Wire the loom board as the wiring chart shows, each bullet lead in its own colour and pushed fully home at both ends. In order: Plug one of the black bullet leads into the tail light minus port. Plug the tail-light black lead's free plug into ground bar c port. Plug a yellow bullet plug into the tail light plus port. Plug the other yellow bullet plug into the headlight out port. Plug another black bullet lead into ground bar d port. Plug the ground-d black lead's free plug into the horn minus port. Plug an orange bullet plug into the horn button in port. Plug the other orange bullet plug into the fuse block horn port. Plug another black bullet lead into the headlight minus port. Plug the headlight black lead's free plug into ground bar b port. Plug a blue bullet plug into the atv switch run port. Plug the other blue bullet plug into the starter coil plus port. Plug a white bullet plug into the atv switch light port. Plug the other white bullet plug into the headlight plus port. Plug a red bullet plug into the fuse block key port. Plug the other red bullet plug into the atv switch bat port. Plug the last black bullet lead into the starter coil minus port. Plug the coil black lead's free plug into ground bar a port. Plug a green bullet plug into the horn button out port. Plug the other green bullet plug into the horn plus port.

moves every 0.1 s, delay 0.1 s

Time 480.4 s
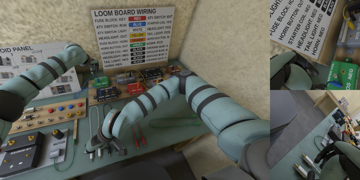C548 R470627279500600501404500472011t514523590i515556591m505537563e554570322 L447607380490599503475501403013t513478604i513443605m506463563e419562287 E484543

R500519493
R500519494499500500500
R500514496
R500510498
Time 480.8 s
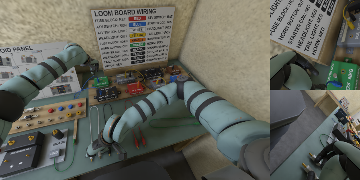C548 R470634277500600500404500472011t514523590i515556591m505537563e554576321 L447607380490599503475501403013t513478604i513443605m506463563e419562287 E484543

R501506499
R500502499
hold
Ri500499501
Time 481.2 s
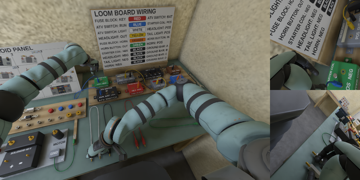C548 R470636277499600500404499472011t514523590i515556591m505537563e554578320 L447606380490599503475501403013t513478604i513443605m506463563e419562287 E484543

R501501499
Rt500502500i500498501
Rt500503499i500498499m500500499
R501501500t501512495i502489495m500500498
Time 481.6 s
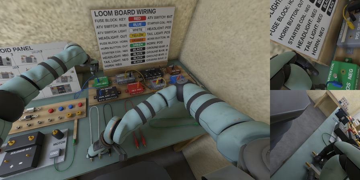C548 R470636277499600500404499472010t514523590i515555591m505537563e555578320 L447607380490599503475501403013t513478604i513443605m506463563e419562287 E484543

R501502500t503521489i504482489m500500497
R501503499t503524486i504480487m500500497
R501503499t502517491i503485492m500500497
R500504499t501509497i501493499m500500497
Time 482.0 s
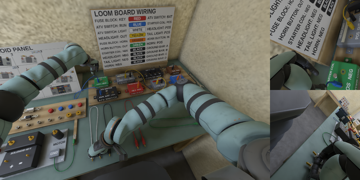C548 R470637277499600500404499472000t515535585i517545585m505537560e555578320 L447607380490599503475501403013t513478604i513443605m506463563e419562287 E484543

Rt501505500i501496501
Rt500501502i499499503m500500497
Rt500496503i499503504
R500505499501500499500t499494504i498506505m500500497
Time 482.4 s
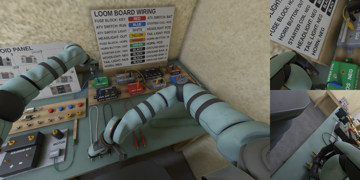C548 R470636277499600499404499472000t515535586i517545586m505537556e554578320 L447607380490599503475501403013t513478604i513443605m506463563e419562287 E484543

Rt500493504
R501505500m500501499
Rt500494504i499506504m500500502
Rm500500503
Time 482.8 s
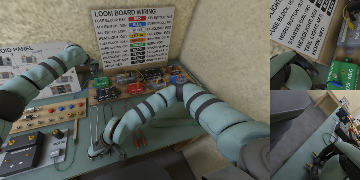C548 R470636277500600500404500472000t515532586i516548588m505537554e554578320 L447607380490599503475501403013t513478604i513443605m506463563e419562287 E484543

Rt500498505i500500502m500500504
R501504500t500497505m500500503
Rm500500503
hold
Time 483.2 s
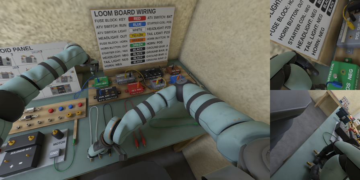C548 R470637277500600500404500472000t514534585i515552592m505537558e554578320 L447607380490599503475501403013t513478604i513443605m506463563e419562287 E484543

hold
Ri500498499m500500501
hold
R500499499t500495505i499499499m500500501
R501493499t500492505i499502499m500500502
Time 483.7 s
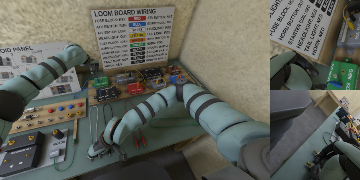C548 R470637277500600500404500472000t514533585i515552592m505537560e554578320 L447606380490599503475501403013t513478604i513443605m506463563e419562287 E484543

R501489499t500491504i499504499
R500488499t500493502
R500491499
hold
